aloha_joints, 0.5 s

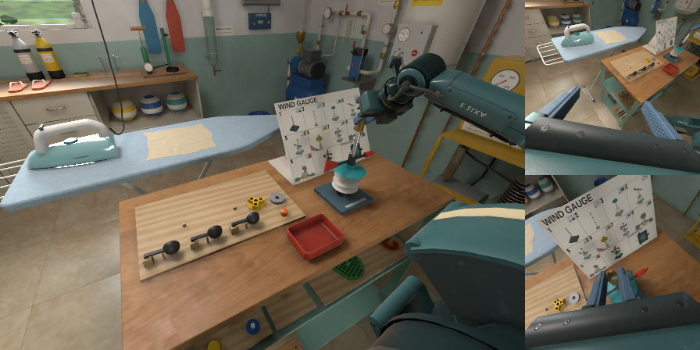R joints 88 100 -76 99 -109 62 30, 441 -626 285, 63 -32 -71, -46 -89 -1, 20. L joints -3 70 51 111 -64 90 -30, 370 389 391, 57 -62 -53, -77 -63 -9, 110. Torso joints 390. Base. Head -35 36. Camera 101 -50 534, 67 -46 -58, -57 -82 0
[-0.048, 1.216, 0.885, 1.938, -1.117, 1.570, -0.522, 1.00, 1.536, 1.741, -1.330, 1.731, -1.900, 1.074, 0.530, 0.18, 0.390, 0.000, 0.000, 0.000, -0.609, 0.623]

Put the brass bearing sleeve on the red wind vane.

[-0.048, 1.216, 0.885, 1.937, -1.117, 1.571, -0.523, 1.00, 1.440, 1.764, -1.443, 1.754, -1.969, 0.882, 0.624, 0.00, 0.390, 0.000, 0.000, 0.000, -0.609, 0.623]
